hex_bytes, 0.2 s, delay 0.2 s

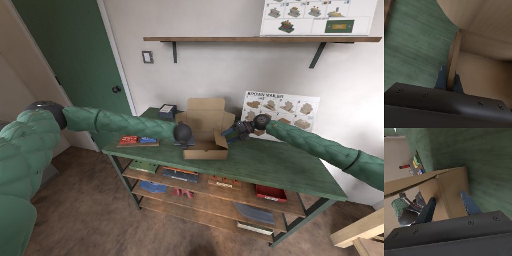R 198 487 578, -84 55 2, 55 84 -2, 61. L -41 536 571, 1 85 53, 100 0 -2, 9. Base. Head 3 35. Camera 563, 0 58 81, 100 0 0

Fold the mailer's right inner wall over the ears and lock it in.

7F380D8755BB8C87E771E8007FC800800800800F5A800800800800800
